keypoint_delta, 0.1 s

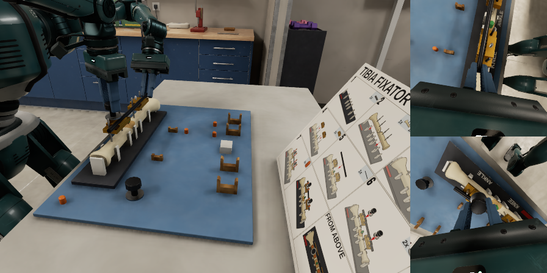R -220 233 589, 0 100 0, -70 0 72, 30. L -176 271 782, -8 82 -57, -99 0 15, 10. Base. Camera 1225, 1 47 88, 100 -2 0

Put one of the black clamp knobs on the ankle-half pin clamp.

R500501500476500500523500500 L500500500510500499491500502
